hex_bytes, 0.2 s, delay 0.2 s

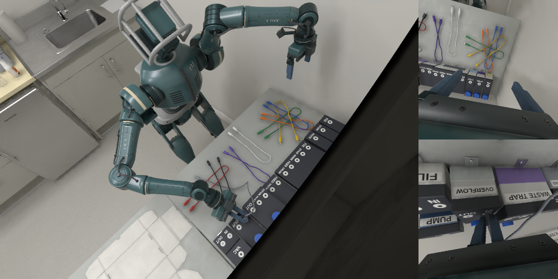R -38 929 231, 72 59 -37, 46 0 89, 11. L 238 667 740, 0 100 0, 72 0 70, 110. Base. Camera 1039, -16 82 54, 98 19 0

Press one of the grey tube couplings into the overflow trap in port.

80F8037E7800800800C2D800800800800800800000800800800
